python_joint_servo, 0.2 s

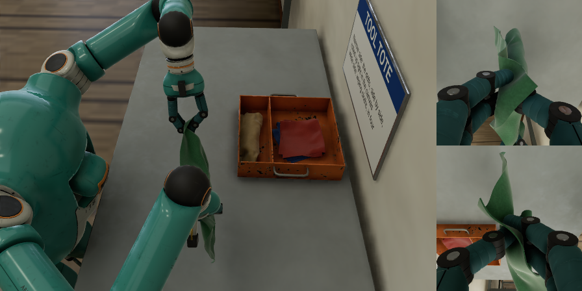R joints 84 69 -27 108 110 -97 -117, 446 -161 282, 4 45 -89, -100 0 -5, 0, tips 0 -1 144, 12 2 147, -12 2 147. L joints 122 56 -59 106 -67 94 85, 410 36 338, 10 -23 -97, 99 5 10, 0, tips 0 1 144, 12 -4 147, -12 -4 148. Torso joints 440. Base. Camera 500 -693 1022, -2 70 -71, 100 3 0
right.servo_j([1.468, 1.196, -0.479, 1.889, 1.924, -1.697, -2.036])
right.gripper.move(0.000)
right.move_thumb(0.000, -0.001, 0.144)
right.move_index(0.012, 0.002, 0.147)
right.move_middle(-0.012, 0.002, 0.147)
left.servo_j([2.134, 0.984, -1.030, 1.849, -1.161, 1.640, 1.490])
left.gripper.move(0.000)
left.move_thumb(0.000, 0.001, 0.144)
left.move_index(0.012, -0.004, 0.147)
left.move_middle(-0.012, -0.004, 0.148)
torso.move(0.440)
base.move(0.000, 0.000, 0.000)

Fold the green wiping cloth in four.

right.servo_j([1.469, 1.196, -0.480, 1.889, 1.924, -1.697, -2.035])
right.move_thumb(0.000, 0.027, 0.125)
right.move_index(0.012, -0.023, 0.132)
right.move_middle(-0.012, -0.021, 0.132)
left.servo_j([2.134, 0.984, -1.031, 1.848, -1.161, 1.641, 1.490])
left.gripper.move(0.001)
left.move_thumb(0.000, -0.027, 0.125)
left.move_index(0.012, 0.021, 0.132)
left.move_middle(-0.012, 0.022, 0.132)
